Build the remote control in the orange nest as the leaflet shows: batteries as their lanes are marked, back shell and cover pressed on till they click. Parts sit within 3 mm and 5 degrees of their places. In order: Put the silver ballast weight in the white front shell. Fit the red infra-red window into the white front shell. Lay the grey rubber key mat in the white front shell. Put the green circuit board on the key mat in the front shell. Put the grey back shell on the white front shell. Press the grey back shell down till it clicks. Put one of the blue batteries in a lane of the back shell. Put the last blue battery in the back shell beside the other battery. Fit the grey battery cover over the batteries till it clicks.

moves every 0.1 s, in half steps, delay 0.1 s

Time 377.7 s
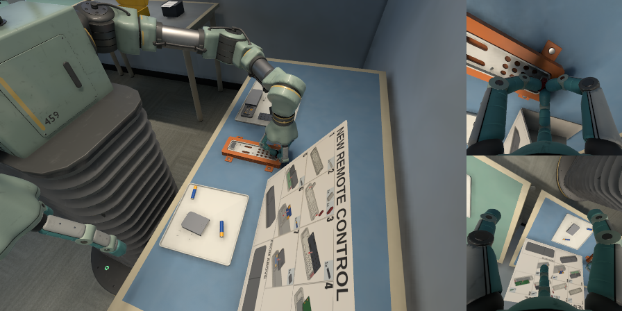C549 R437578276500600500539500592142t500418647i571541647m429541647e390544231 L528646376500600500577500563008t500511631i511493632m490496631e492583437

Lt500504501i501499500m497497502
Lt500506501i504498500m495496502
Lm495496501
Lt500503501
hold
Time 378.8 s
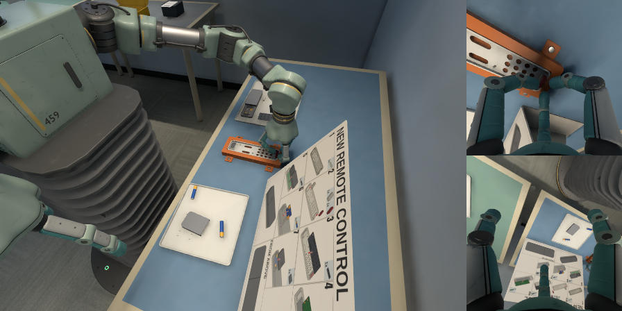C549 R437578276500600500539500592142t500418647i571541647m429541647e390544231 L528643376500600500577500563019t500518633i515491632m485491632e493581437

L500466479
L500474479
L499484486
L499490493
hold
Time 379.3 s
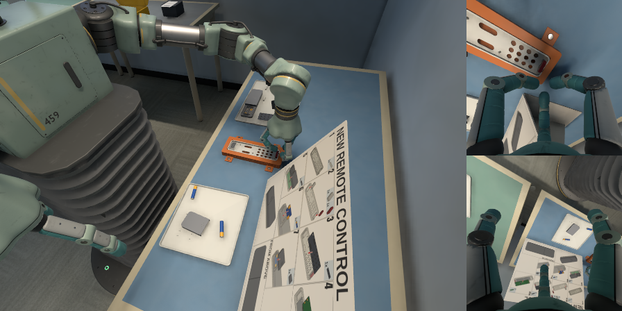C549 R437578276500600500539500592142t500418647i571541647m429541647e390544231 L528638372500600500577500563019t500518633i515491632m485491632e494578433

L499496502
hold
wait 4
L500498521
L500498537
L499498534
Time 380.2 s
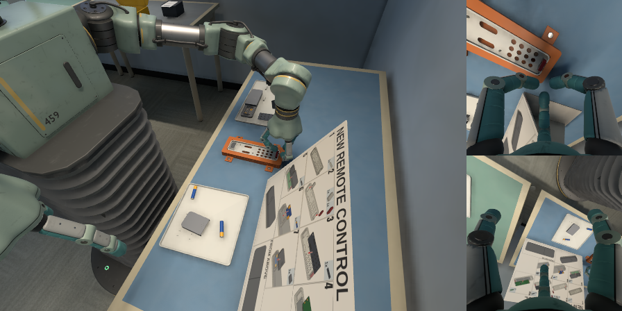C549 R437578276500600500539500592142t500418647i571541647m429541647e390544231 L529637373500600500577500563019t500518633i515491632m485491632e494578436

L499498518
hold
L497498501
hold
hold
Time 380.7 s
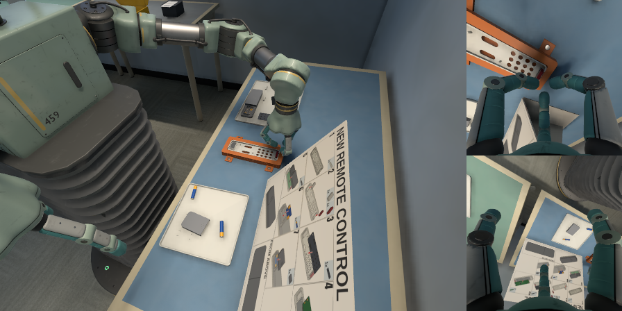C549 R437578276500600500539500592142t500418647i571541647m429541647e390544231 L529638376500600500577500563019t500518633i515491632m485491632e493578438

Li500500501m500500501
Lt500508506i507496507m493496507
Lt500525514i524486515m476486515
Lt500549515i540477515m460477515
Lt500549508i546474507m454474507
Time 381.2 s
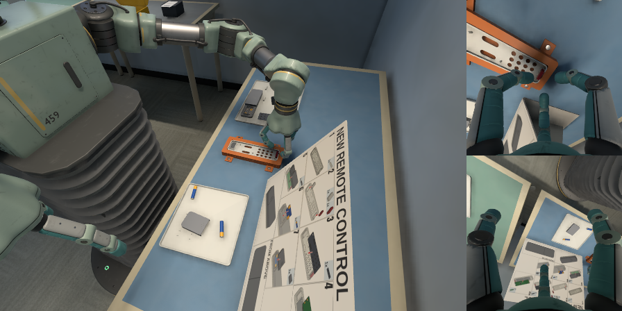C549 R437578276500600500539500592142t500418647i571541647m429541647e390544231 L529638376500600500577500563071t500544648i537478647m463478648e493578438

Lt500536499i531482500m469482500
Lt500519496i518490496m482490496
hold
Lt500503499
hold
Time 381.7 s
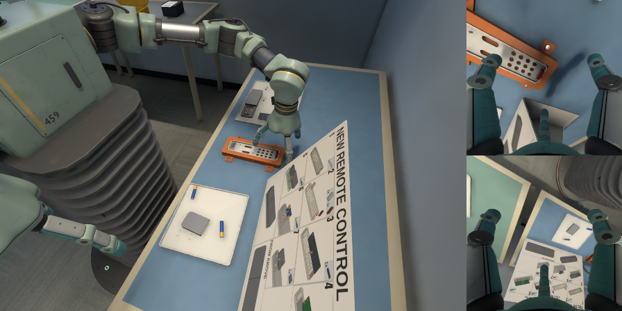C549 R437578276500600500539500592142t500418647i571541647m429541647e390544231 L529638376500600500577500563142t500582646i570460646m429460647e493578438

hold
L499494506t500492500i494503500m506503500
L500492512500502500500t500487500i489506500m511506500
L500488521500504500500t500488500i489506500m510506500
L500484528500506500500t500492500i490506500m510505500
L501482539500508500500t500494500i490506500m510506500
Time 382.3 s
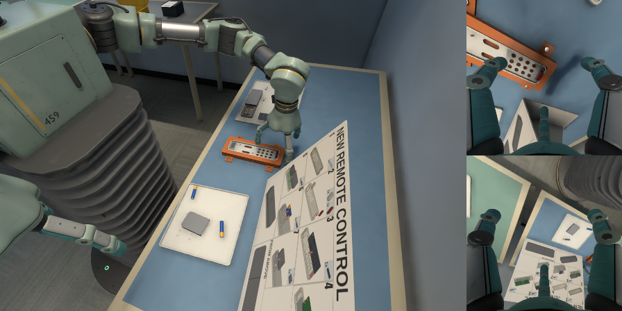C549 R437578276500600500539500592142t500418647i571541647m429541647e390544231 L529636379500600500578500562122t500569647i559466647m440466647e493577440

L501480547500512500500t500495500i490506500m510506500
L502482558500514500500t500495500i490506500m510506500
L501482563498518499500t500493500i490506500m510506500
L502486570500518500500t500492500i490506500m510506500
L504488571500520500500t500491500i490506500m510506500
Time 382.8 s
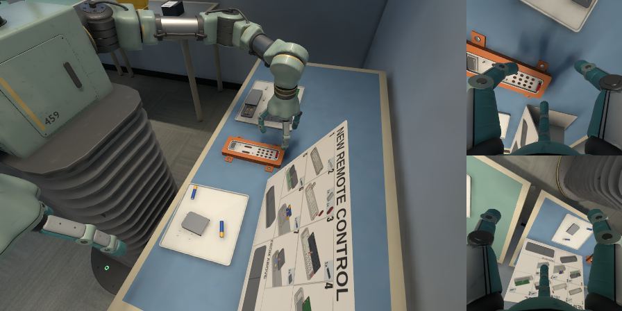C549 R437578276500600500539500592142t500418647i571541647m429541647e390544231 L530633391500600500585500553092t500559647i544475647m455474647e490573451

L503492573500520500500t500491500i496502500m504502500
L503496573500520500500t500491500i496502500m504502500
L503500573500518500500t500491500
L504502571500518500500t500499500i496502500m504502500
L504506571500518500500t500497500i493504499m508505499
